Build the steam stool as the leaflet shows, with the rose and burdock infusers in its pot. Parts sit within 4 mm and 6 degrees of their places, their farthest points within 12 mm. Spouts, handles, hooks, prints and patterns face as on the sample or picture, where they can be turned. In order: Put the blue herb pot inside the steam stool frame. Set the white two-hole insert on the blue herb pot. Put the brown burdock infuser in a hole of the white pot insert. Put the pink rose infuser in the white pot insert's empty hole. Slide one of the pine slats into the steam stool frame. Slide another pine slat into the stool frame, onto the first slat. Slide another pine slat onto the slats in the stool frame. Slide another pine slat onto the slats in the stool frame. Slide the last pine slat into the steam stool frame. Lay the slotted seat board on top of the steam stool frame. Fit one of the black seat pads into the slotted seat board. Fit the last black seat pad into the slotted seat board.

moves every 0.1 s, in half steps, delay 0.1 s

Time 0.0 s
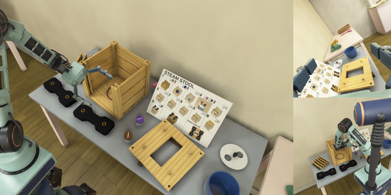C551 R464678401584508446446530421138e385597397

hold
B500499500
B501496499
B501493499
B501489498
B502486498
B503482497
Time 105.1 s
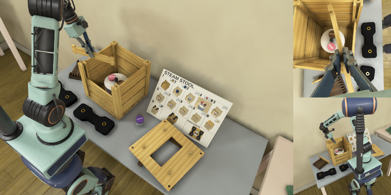C551 R441687472538591485462501408008e432584406

R527512439499534502500
R525516443500532500500
R518522457498524499500
R512524477498516499500
R506518490
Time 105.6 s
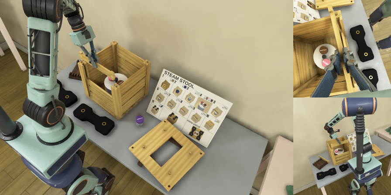C551 R448691457532591474438500422008e432581400

hold
hold
hold
R499508502506500506500
R499516502510500511500
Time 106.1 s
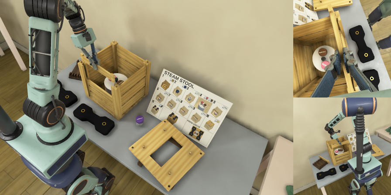C551 R448693457531591474436500423008e433582401

R500520500508500510500
R500522500
R504520498
R505516496498500499500
R504516498496500495500
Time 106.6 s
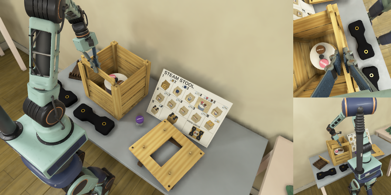C551 R448698456526594478436500423008e434582400

R499518502493500491500e511514528
R496524502495498492500
R498530503498500496500
R499540502
R499552502
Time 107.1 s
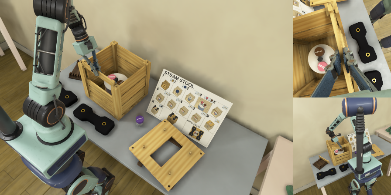C551 R448705457531592474436500423008e436585406

R500564500
R500568500
R500560500
R499546502
R500534500
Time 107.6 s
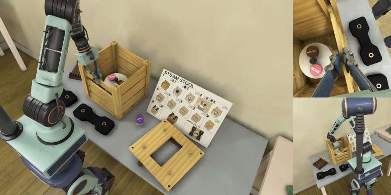C551 R448721457531592474436500423008e439592416

R500522500
R500510500
hold
hold
R500502500500500500513
hold
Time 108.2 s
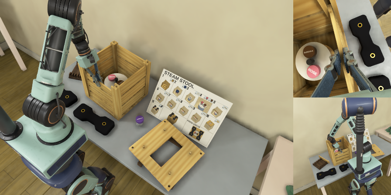C551 R448725457531591474436500423008e440594420

hold
hold
R500496500
R499482502
R500466500
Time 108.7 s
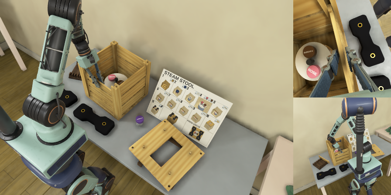C551 R448725457531591474436500423022e440594420

R500450500
R498442503
R496444519502506504500
R493454535505514508500
R492458549508518510500
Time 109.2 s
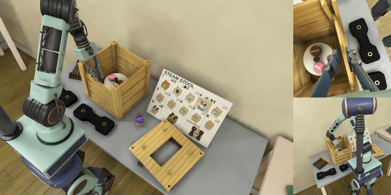C551 R447712458530592475435500424022e438589412

R491456555510520511500
R491464546509518508500
R493476531506512506500
R495488516
hold
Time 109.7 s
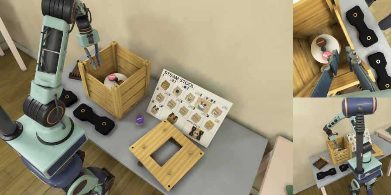C551 R445703470520595477424500434022e439589412

hold
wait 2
B499500500
B491499500
B479499500
B472499500
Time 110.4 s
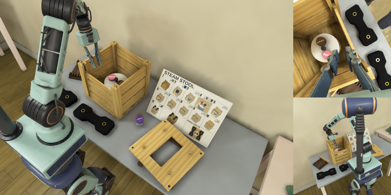C551 R445702470519596478424500435022e439589411

B478499500
hold
hold
hold
hold
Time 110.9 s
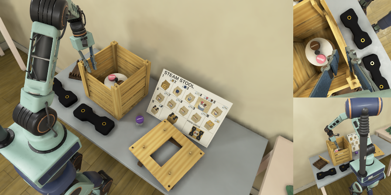C551 R440702462519596478424500435022e434589403

hold
hold
R496496519502504501500
R492488537505510503500
R485480561509516508500
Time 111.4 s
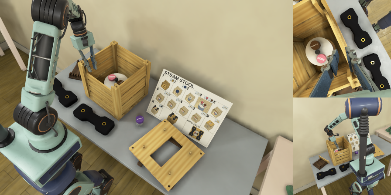C551 R440701464518596478423500436022e434589404

R480474577514522511500
R478476587516524512500
R477486593519526511500
R476502595522528511500
R477516593523528509500
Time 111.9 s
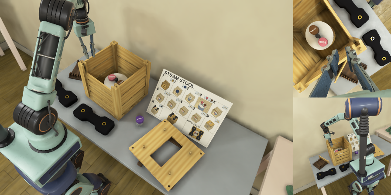C551 R435696482507599486413499451022e436595412

R480532588521528508500
R482548585521528508500
R484564574520528505500
R485574563520530502500
R485582556518530501500
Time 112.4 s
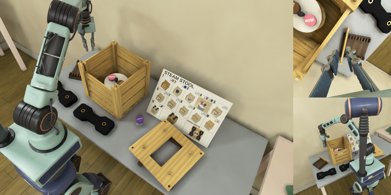C551 R430706508498600505402500478022e436605422

R490590548516530500500
R494596538516528500500
R493598531516524500500
R495600527517522499500
R497600524517520499500
